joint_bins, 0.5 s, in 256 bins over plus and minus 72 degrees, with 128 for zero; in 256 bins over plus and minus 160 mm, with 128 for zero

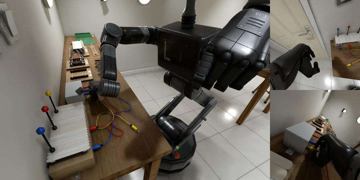R joints 108 -3 -122 70 -96 115 -14, 550 -119 21, 18 -36 -92, -14 -93 34, 1, tips 18 35 106, 19 57 108, 7 44 65, -10 43 57, -22 41 53. L joints -1 110 45 111 101 -79 55, 441 344 312, 6 -22 -97, -96 -27 0, 8, tips 17 -30 107, 18 -63 108, 6 -43 74, -10 -40 66, -21 -39 60. Torso joints 184. Base. Camera 672 456 450, -47 -68 -57, -83 55 2

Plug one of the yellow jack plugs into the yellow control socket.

128 127 127 126 127 128 127 1 129 129 127 128 127 128 128 128 128 128 128 128 128 128 128 128 128 128 128 128 128 128 23 128 128 128 128 128 128 128 128 128 128 128 128 128 128 128 128 128 128 128
